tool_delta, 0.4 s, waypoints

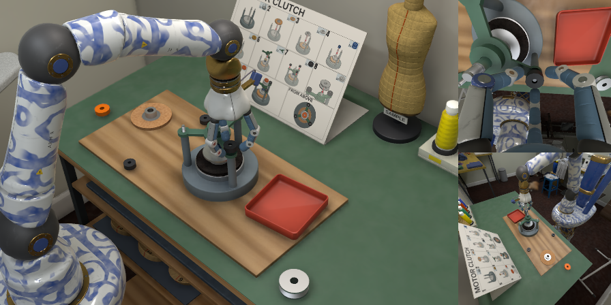R -48 913 1075, 0 100 0, 32 0 -95, 38, tips 0 -27 147, 24 13 147, -23 14 147. Base. Camera 1872, -4 66 75, 100 5 0

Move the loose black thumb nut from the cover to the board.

R500500500500500601492t500505500i495498500m504497500 B500500500
